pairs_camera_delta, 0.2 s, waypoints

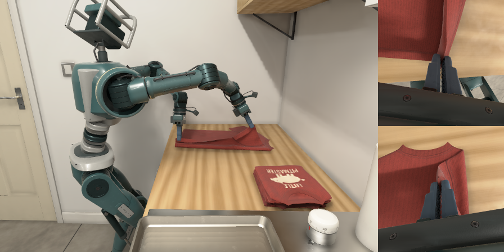R 312 -4 1210, 51 84 21, 1 24 -97, 4. L -50 62 1242, -2 100 7, -14 6 -99, 4. Base. Camera 1329, -1 -95 -32

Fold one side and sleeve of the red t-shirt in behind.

R: position x=+2 y=+7 z=+16 rotation rx=-0.4 ry=-2.4 rz=-2.0 grip=+2 | L: position x=+0 y=+1 z=+5 rotation rx=-1.1 ry=+0.0 rz=+0.2 grip=+1 | base forward=+0 left=+0 turn_left=+0.0
